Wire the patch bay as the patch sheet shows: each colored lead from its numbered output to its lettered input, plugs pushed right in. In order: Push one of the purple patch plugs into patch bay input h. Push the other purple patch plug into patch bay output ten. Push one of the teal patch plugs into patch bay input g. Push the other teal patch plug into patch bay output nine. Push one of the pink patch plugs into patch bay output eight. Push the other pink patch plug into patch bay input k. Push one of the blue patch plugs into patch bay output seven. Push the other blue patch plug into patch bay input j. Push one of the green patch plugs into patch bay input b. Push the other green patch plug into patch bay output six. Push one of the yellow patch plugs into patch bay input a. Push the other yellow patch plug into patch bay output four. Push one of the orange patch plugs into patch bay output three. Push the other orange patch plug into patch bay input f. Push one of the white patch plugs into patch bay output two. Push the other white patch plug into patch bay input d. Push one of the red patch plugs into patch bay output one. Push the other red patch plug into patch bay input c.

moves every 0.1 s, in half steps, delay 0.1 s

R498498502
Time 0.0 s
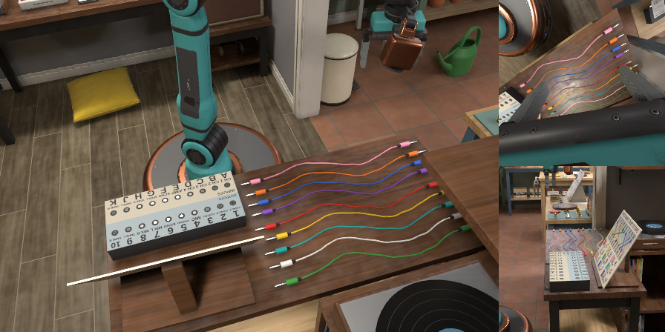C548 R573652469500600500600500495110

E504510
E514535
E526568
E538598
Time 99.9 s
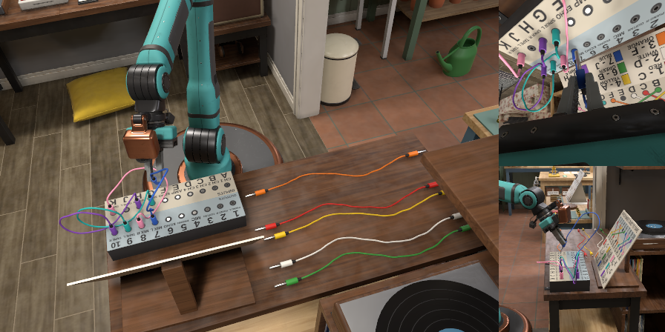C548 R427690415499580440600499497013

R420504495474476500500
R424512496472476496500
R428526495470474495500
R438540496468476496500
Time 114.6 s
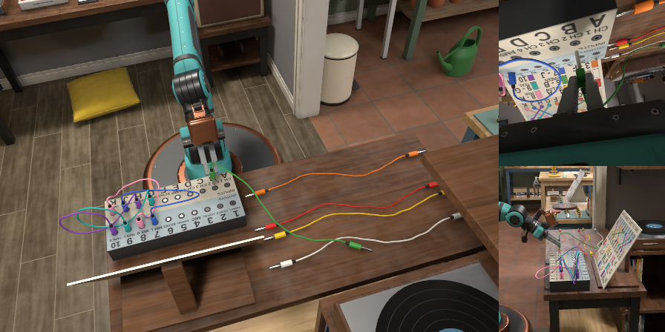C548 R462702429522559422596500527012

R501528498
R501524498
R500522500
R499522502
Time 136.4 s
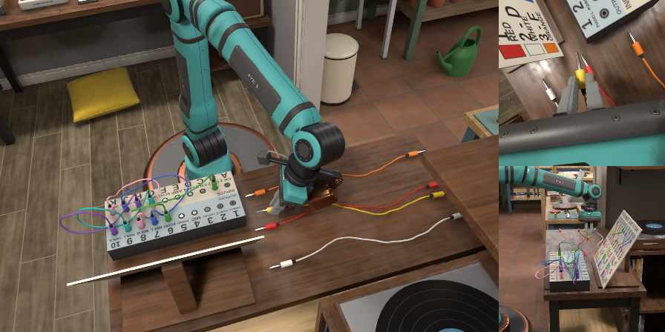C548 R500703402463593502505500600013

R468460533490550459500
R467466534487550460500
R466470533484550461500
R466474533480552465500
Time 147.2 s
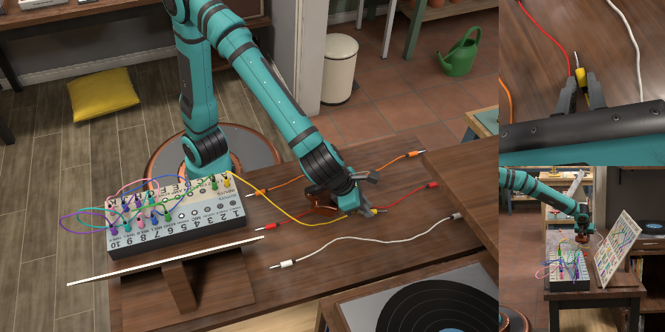C548 R564727414559581497495500400017

hold
R498500502498500500500
hold
hold
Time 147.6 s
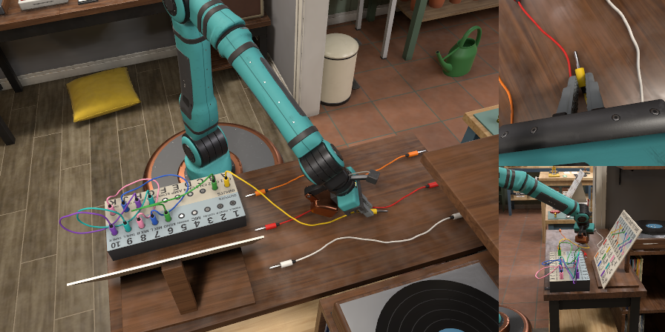C548 R564727414559581497495500400013

hold
R498472502500496504500
R496440500500488506500
R484404501499478512500
R466390501498470518500
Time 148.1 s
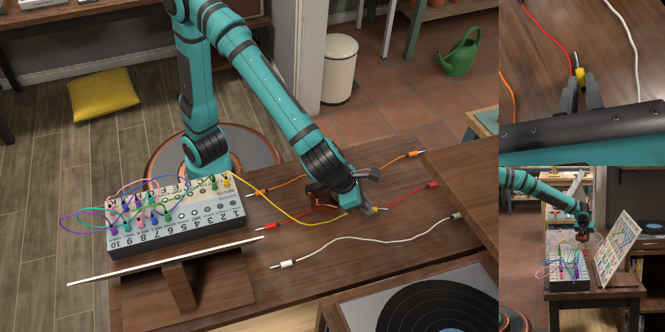C548 R564721414557582500499500400013

R442398499496462528500
R420416499496456536500
R403436499491452541500
R396450498488450542500
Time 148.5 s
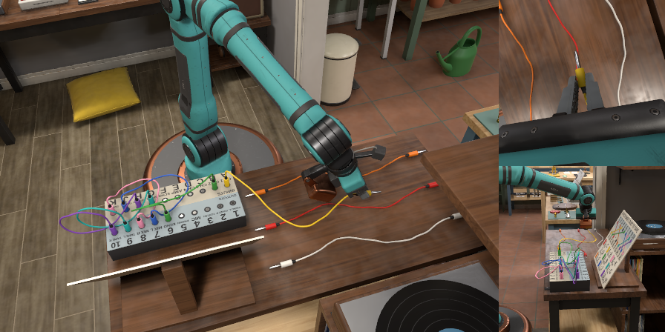C548 R553704413541591509523499403013

R395456498485450541500
R394460498481452540500
R391462499478452538500
R391464500475452539500
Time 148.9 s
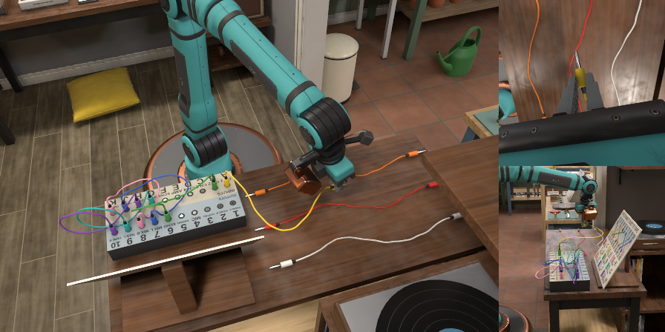C548 R535697413515599508551499414013

R387468499473450535500
R386474499470450533500
R381482499469450529500
R378488498467450526500
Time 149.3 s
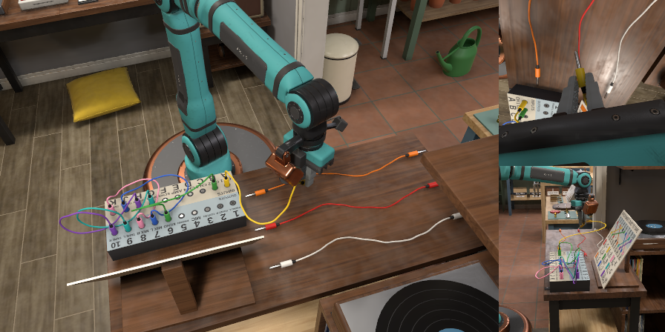C548 R517692412496600495572499431013

R375492496465450524500
R374496498463448521500
R372498499462448518500
R373498499460448515500
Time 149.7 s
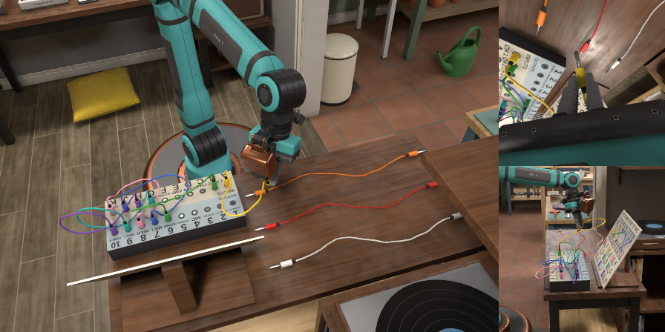C548 R496691411487595472590499456013

R373498498459448511500
R375500499461450507500
R387502499464454503500
R401502500466460502500
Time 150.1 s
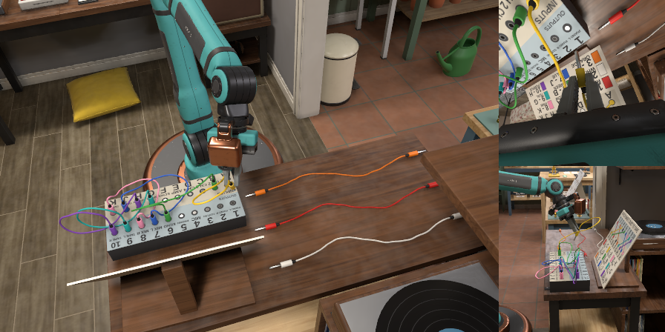C548 R471691410496583445600499491013

R416504500468464500500
R430512501472470500500
R442518500474474498500
R450524498476478497500
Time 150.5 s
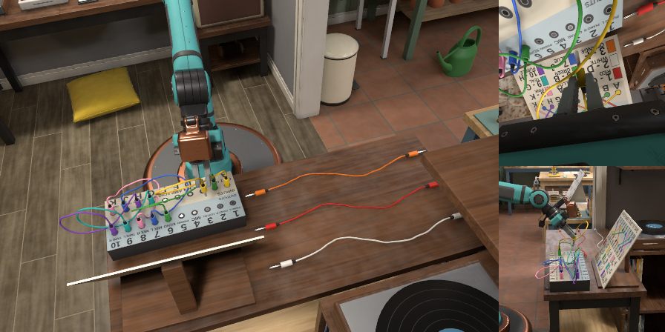C548 R456693410510572431599499514013

R460532500476480496500
R473546501478484496500
R485546501482490498500
R494530500
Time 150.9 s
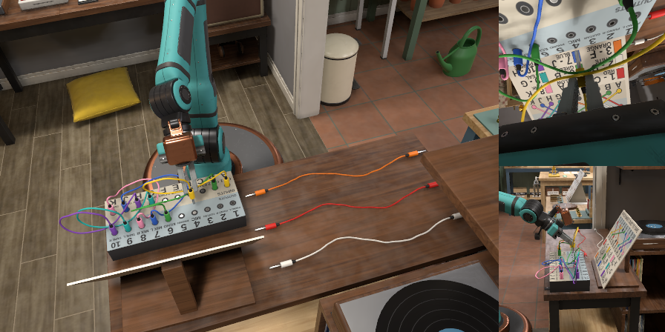C548 R450699410521562424597499526013

hold
hold
hold
hold
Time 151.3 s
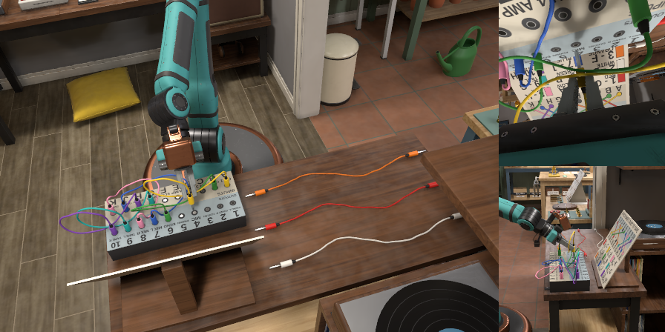C548 R449702410521559422596500526013

hold
R500498500
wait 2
R501508498498498499500
R501518496496500499500
R501526498
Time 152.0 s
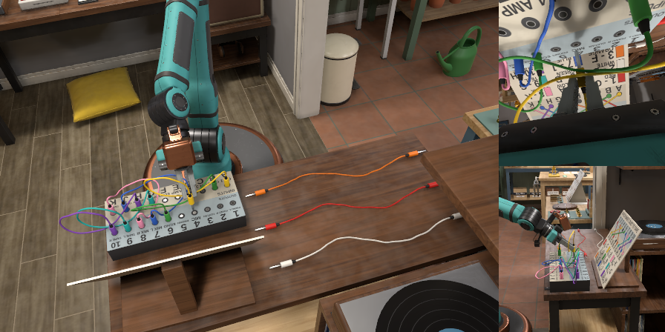C548 R449702410522559422596500527013

R500524500498500499500
R499522502
R500522500
R499522502
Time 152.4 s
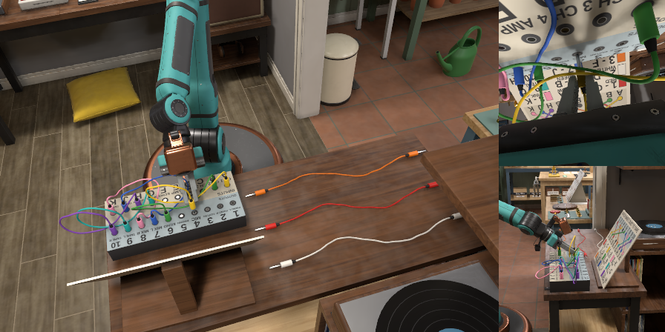C548 R450707409522558421596500527013

R499524502
R499526502
R500526500
R500532500
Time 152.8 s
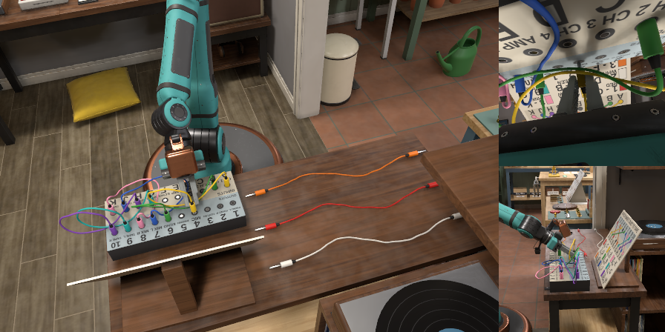C548 R450710410522557421596500527013

R500530500
R500524500
hold
hold
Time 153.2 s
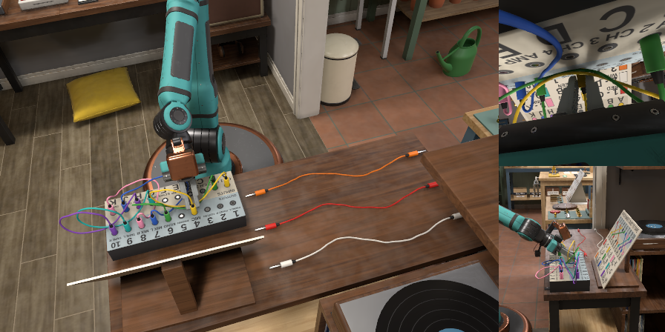C548 R450713410522556420596500527013

hold
hold
R500508500
R500502500
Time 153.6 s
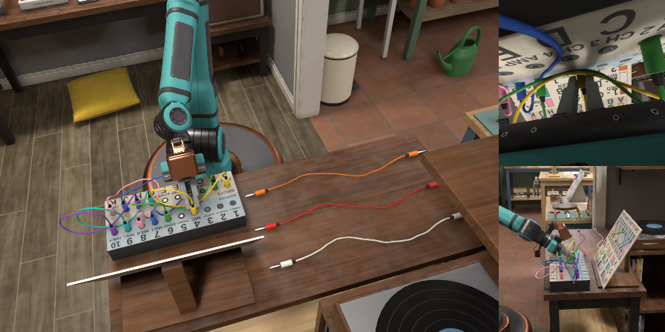C548 R450713410522556420596500527013

R500500500
hold
hold
hold
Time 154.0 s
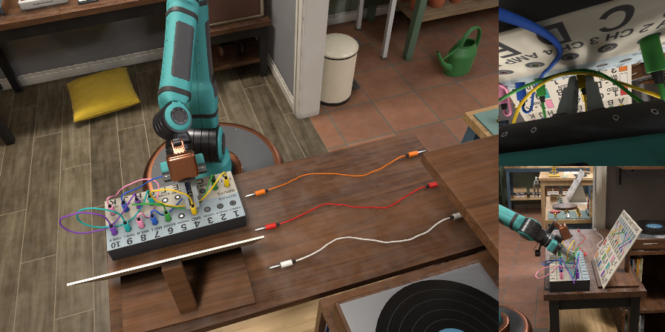C548 R450713410522558421596500527013

R500500500500500500513
hold
hold
hold
hold
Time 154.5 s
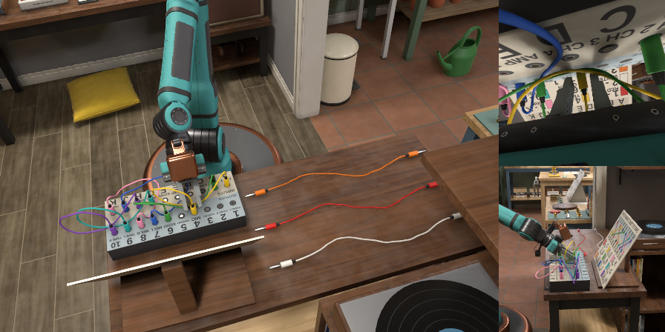C548 R450713409522558421596500527026

hold
R493480525502498501500
R486462550506496502500
R478442577508492502500
R477432587510490503500
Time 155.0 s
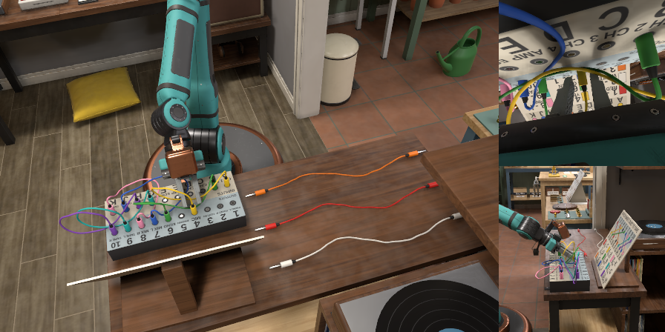C548 R449710413523559422596500528026

R487424590517484505500
R502420585524474510500
R523428561533466516500
R542440536538460519500
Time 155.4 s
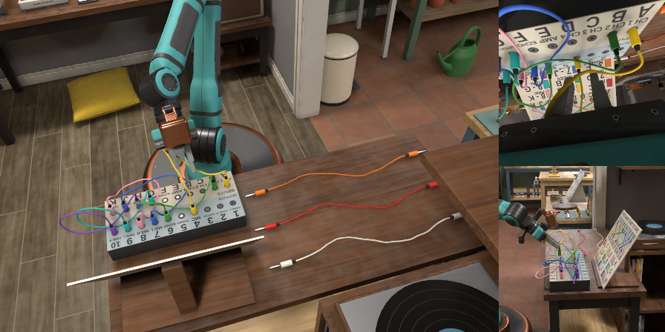C548 R446698429528566430593500537026

R553452514540456523500
R559460505540454524500
R562470499538454526500
R563478499535454530500
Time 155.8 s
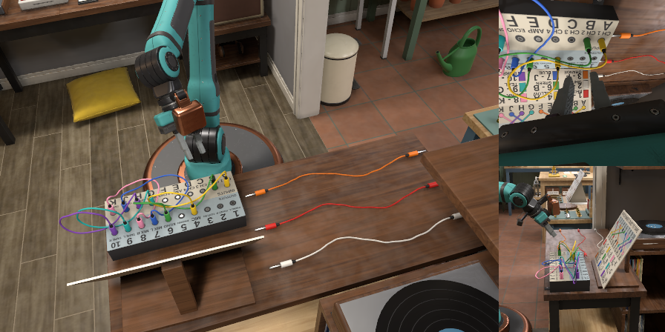C548 R455688434532583455580501559026

R564486499531454532500
R564494501530454532500
R562502501528454534500
R561508501525456536500
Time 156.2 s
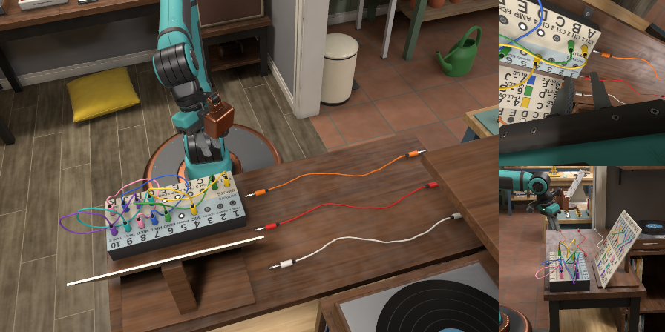C548 R467685434521596484558501581026

R560512501521456539500
R560514500518456540500
R561516502516454541500
R559516502514454542500
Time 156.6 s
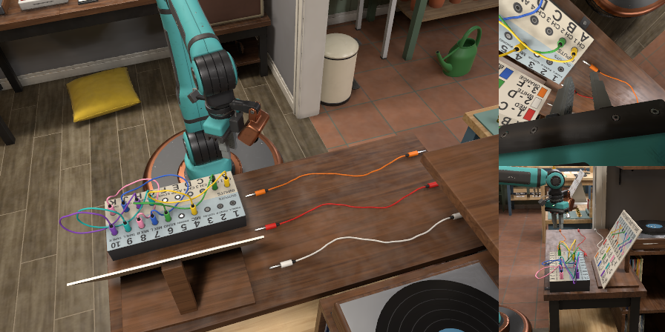C548 R477688434499600499534501594026

R558518505511456543500
R556522503508456543500
R555534503503456544500
R553546503500456544500
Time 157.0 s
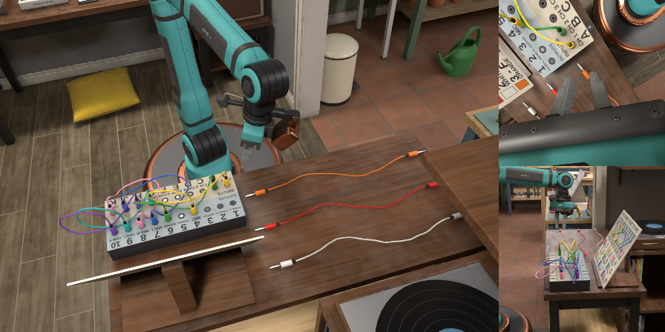C548 R488692434471596501506500600026

R546564503497460540500
R540574502496464536500
R530576503495470530500
R522564502496476522500
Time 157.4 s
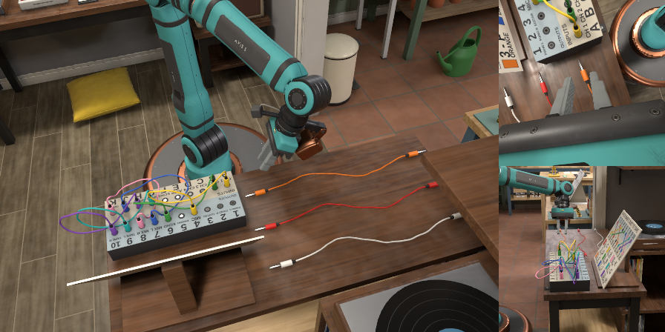C548 R495702434451587492484500599026

R512540503497486514500
hold
hold
hold
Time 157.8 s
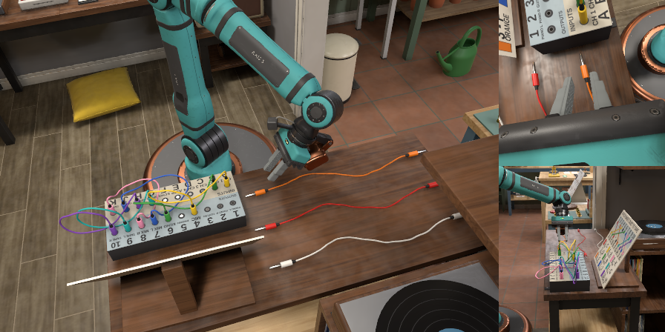C548 R498711434443581484473500596026

hold
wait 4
R484524500500498500500
R470550496500494500500
R464570494
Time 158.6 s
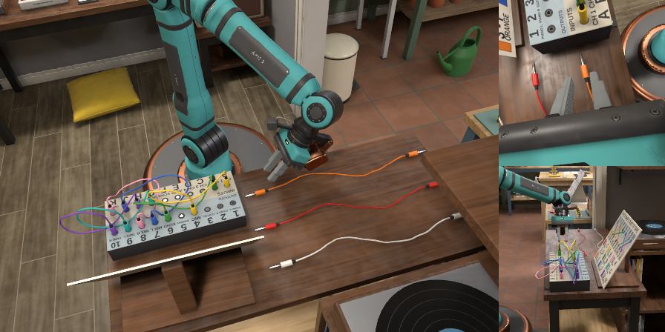C548 R497713434443581484472500596026

R470570495499494498500
R482560499
R489546501
R497526501
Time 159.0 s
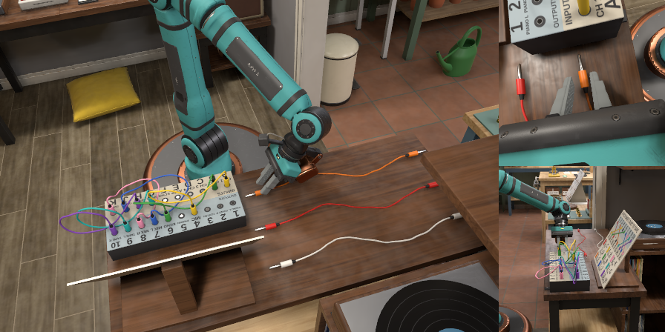C548 R492724433444581482470500595026

R499510502500500500500
hold
R499498502500500500474
hold
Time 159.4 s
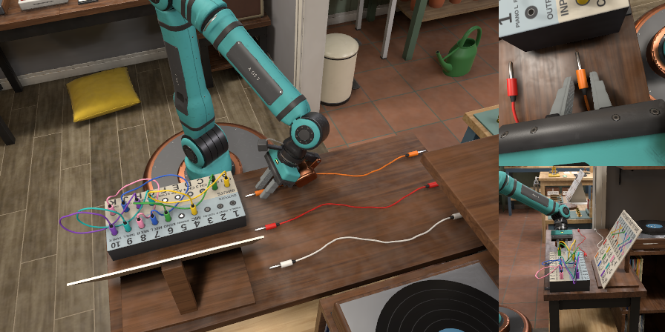C548 R492728433444581482469500595026

hold
hold
hold
hold
R497468501501504498500
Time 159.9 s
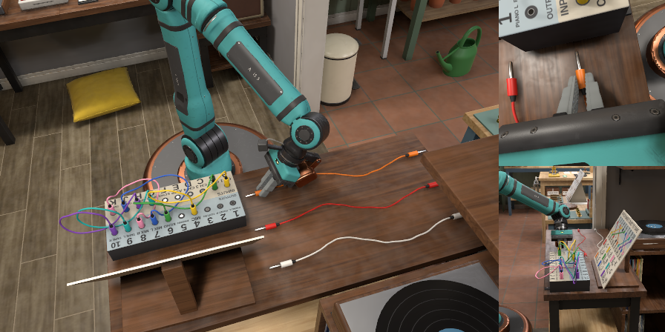C548 R492728433444581482469500595012

R497436501502510494500
R492404499502520486500
R485396495504528478500
R476400488506536469500
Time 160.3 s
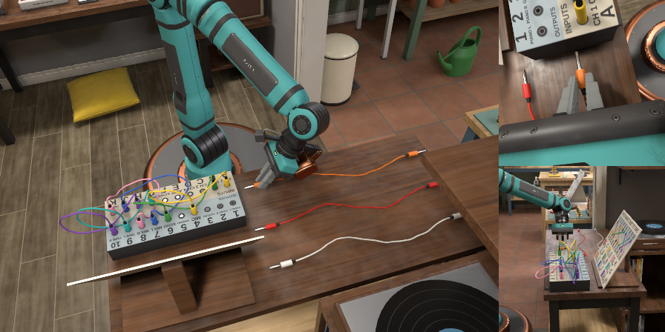C548 R491714432449585489479500598012

R473414484504542460500
R468430483503544456500
R465442483500544456500
R464452482496544456500
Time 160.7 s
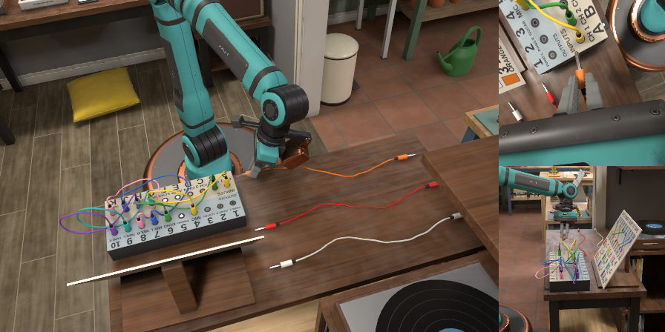C548 R486700429472596502506500600012

R465460480491544456500
R465466480488544457500
R463470481485544458500
R461474480483544459500
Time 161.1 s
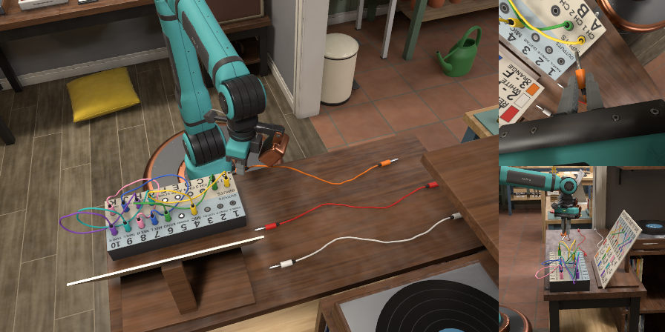C548 R481695426496600501530500595012

R461480480480546460500
R463484479477546462500
R461486477476546463500
R460490478472546466500
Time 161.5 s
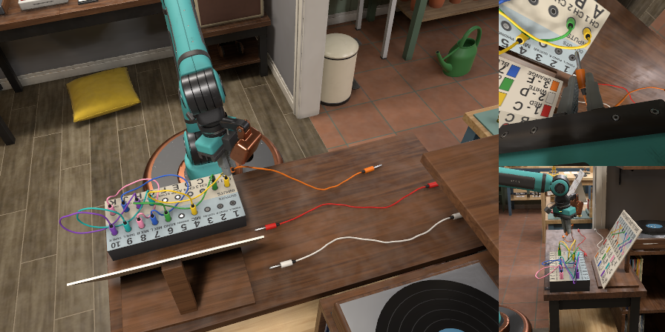C548 R473691421522596485559500581012

R461494477469546468500
R461498478468546472500
R459500478466546474500
R460506478463548475500
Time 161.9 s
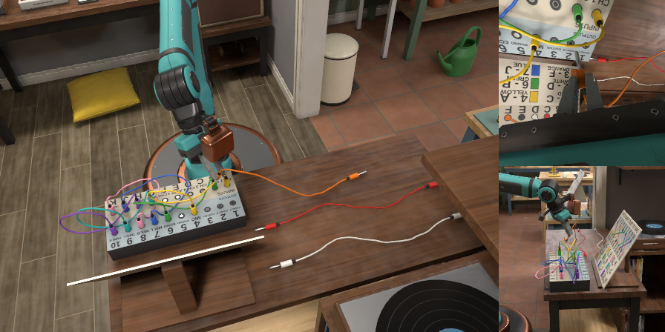C548 R466691416532586460579499561012

R463512479461548478500
R464522481458546480500
R468534483459542484500
R476548489464532488500
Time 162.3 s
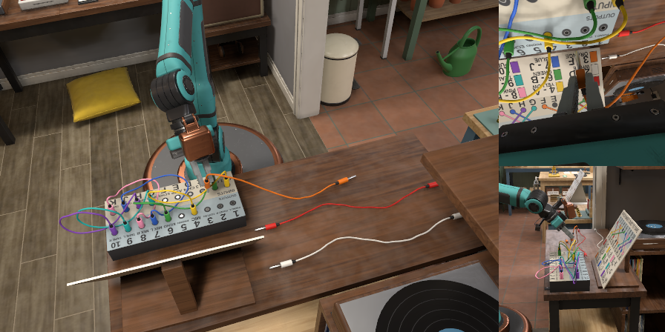C548 R459694412527569433593499536012

R487554495471522493500
R496542499
R500522500492504500500
hold
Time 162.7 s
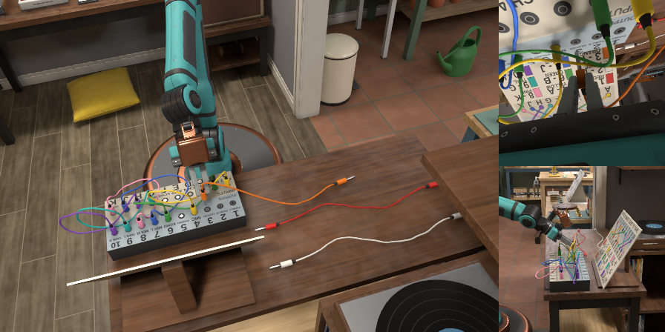C548 R458702411522559422596500527012

hold
hold
hold
hold
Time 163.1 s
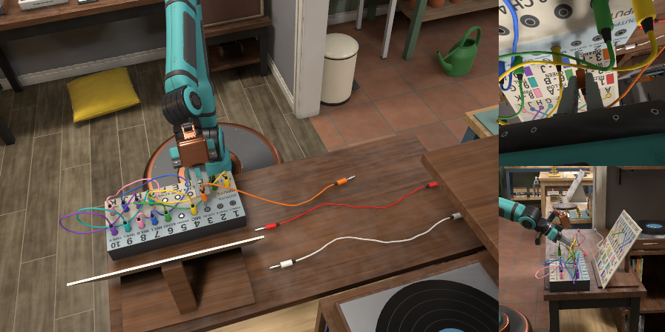C548 R458702411522559422596500527012

R502498501
R504498501
hold
hold
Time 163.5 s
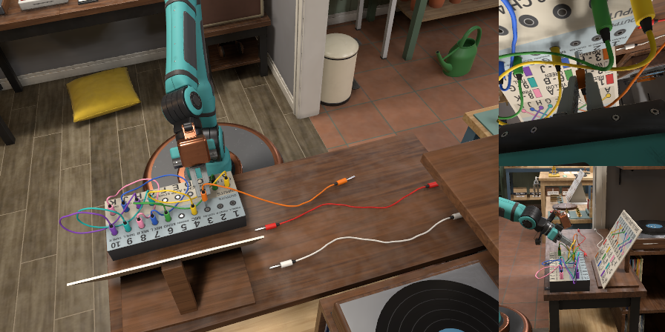C548 R458702411522559422596500527012

hold
R500510500
R498522499498500499500
R498528499
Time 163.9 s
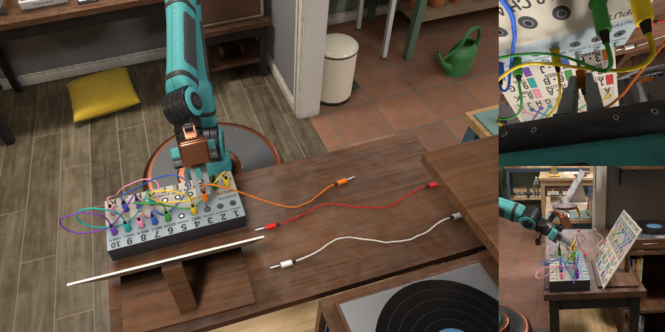C548 R458704411522558422596500527012

R500524500
R500520500
R499522502
R499524502
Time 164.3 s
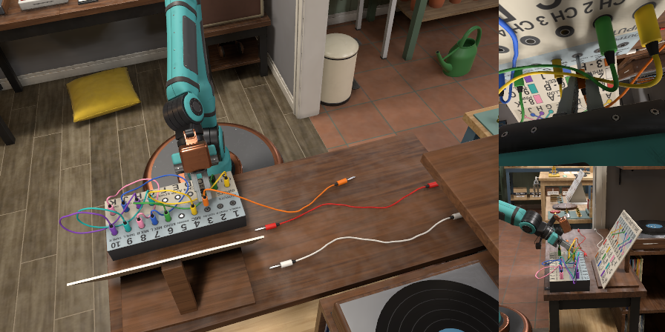C548 R458708411522558421596500527013

R499524502
R500526500
R500526500
R500532500
